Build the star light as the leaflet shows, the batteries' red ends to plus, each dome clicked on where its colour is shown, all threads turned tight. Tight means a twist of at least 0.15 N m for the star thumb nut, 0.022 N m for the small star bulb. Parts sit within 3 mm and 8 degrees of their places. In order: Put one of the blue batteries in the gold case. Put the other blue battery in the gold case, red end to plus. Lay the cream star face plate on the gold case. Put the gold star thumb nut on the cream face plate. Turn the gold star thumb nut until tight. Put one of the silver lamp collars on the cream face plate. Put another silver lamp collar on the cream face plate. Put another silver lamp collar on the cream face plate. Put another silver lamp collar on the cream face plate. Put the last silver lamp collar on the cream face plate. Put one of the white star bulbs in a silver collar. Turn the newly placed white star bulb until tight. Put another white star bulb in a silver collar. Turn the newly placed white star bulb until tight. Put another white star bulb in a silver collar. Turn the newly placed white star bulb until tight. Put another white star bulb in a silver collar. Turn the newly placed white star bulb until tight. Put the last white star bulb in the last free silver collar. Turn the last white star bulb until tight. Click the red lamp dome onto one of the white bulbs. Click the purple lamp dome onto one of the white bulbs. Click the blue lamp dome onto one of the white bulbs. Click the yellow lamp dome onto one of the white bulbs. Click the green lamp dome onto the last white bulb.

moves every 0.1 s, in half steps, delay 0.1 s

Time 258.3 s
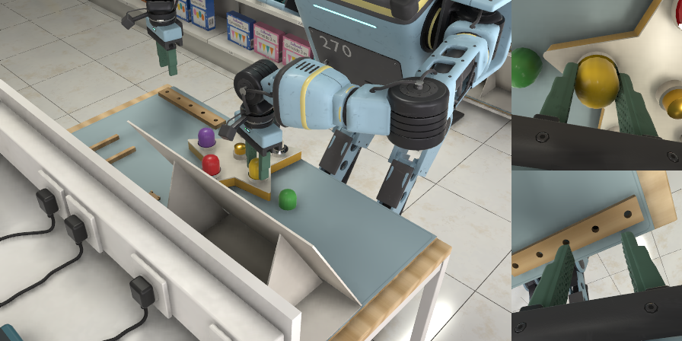C539 R438676575500600500448500585047e447620652 L496690486499600500447500585037e560627445

hold
hold
hold
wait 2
L498486500500502500500
L500470500500504500500
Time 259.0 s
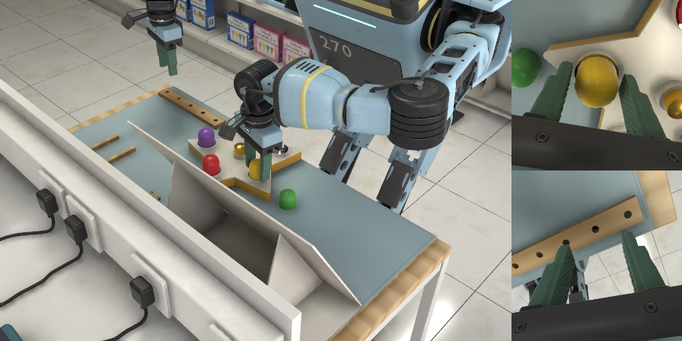C539 R438676575500600500448500585047e447620652 L496690486500600500448500585047e560627445

L507444494500512500500e507464496
L517432486500522500503
L541456464500528500500
L565496442500528498500
L568532439500528498500
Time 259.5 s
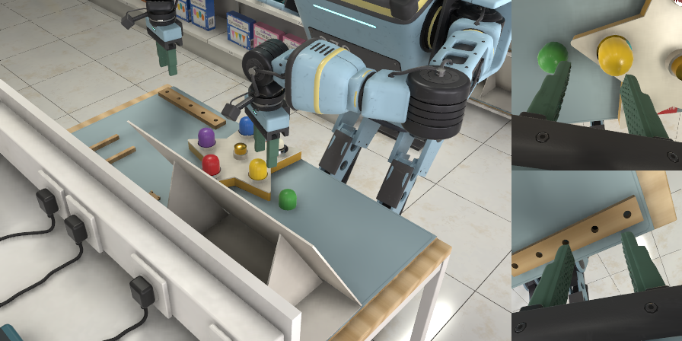C539 R438676576500600500448500585047e447620652 L504678479500600500465500594050e570621440

L554550450500526500500e562522475
L532548472500518500500
L512534489500510500500
L502520500
hold
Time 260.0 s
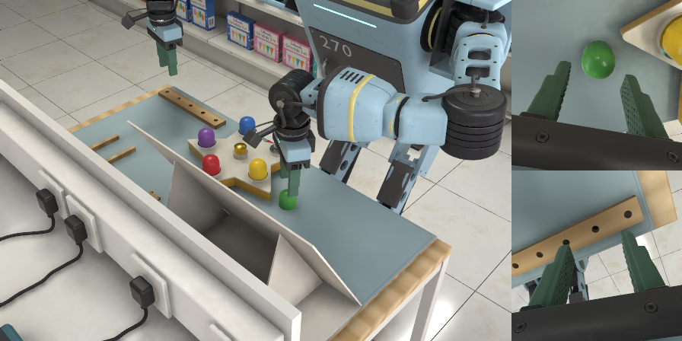C539 R438676575500600500448500585047e447620652 L512688472500600500479500598050e579625437

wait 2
L500510500
L499524502
L499540502
L498548500500502500500
L500540500
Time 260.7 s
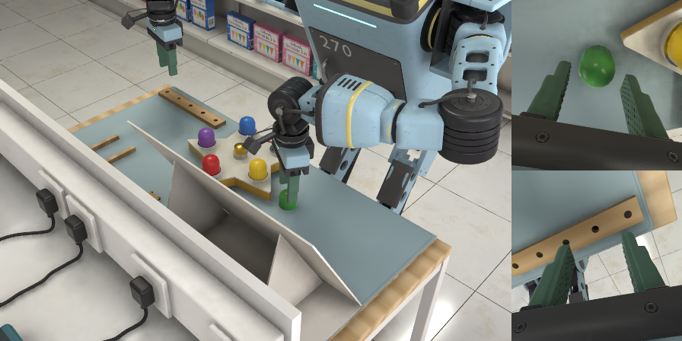C539 R438676575500600500448500585047e447620652 L511693473500600500479500598050e579628437

L500526500
L500512500
hold
hold
hold
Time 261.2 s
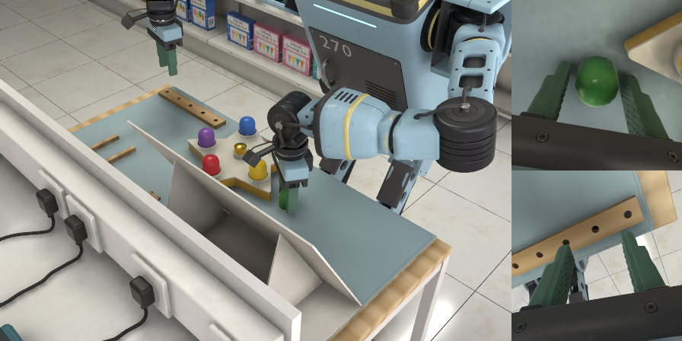C539 R438676575500600500448500585047e447620652 L511699473500600500480500598050e578632437

L500500500500500500474
hold
hold
hold
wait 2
L500482502500494500500
